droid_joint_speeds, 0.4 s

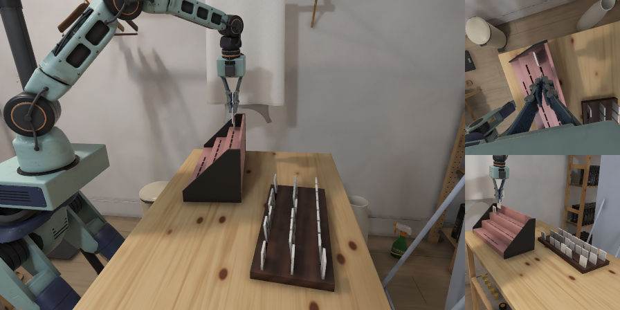R joints -28 39 21 70 -7 69 -44, 476 420 226, -1 13 -99, 100 1 -1, 4. Torso joints 334. Base. Camera 647 -647 482, -15 91 -38, 99 15 -3

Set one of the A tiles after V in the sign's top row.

[-0.02, 0.10, 0.02, 0.09, -0.05, -0.19, -0.10, 1.00, 0.000, 0.000, 0.000, 0.000]
